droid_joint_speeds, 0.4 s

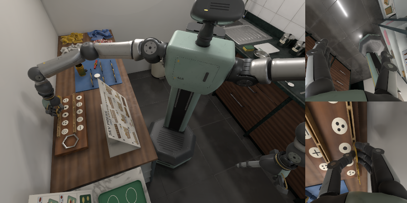R joints 49 81 -52 53 -76 -6 114, 405 -768 871, 9 -12 -99, 57 -81 15, 0, tips 0 -9 145, 23 6 148, 0 7 146, -23 7 147. L joints -23 131 17 121 -59 25 -127, 435 372 1035, 0 0 -100, 0 -100 0, 126, tips 0 76 145, 23 -74 147, 0 -74 147, -23 -74 147. Torso joints 736. Base. Camera 730 -34 1706, -59 -16 -79, -32 95 4

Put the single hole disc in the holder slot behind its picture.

[-0.03, 0.00, -0.01, 0.00, 0.03, 0.02, 0.01, 1.00, 0.000, -0.004, 0.004, 0.000, -0.001, -0.002, 0.000, 0.000, 0.000, 0.000, -0.005, -0.002, 0.00, 0.00, 0.00, 0.00, 0.00, 0.00, 0.00, 0.00, 0.000, 0.000, 0.000, 0.000, 0.000, 0.000, 0.000, 0.000, 0.000, 0.000, 0.000, 0.000, 0.000, 0.000, 0.000, 0.000]
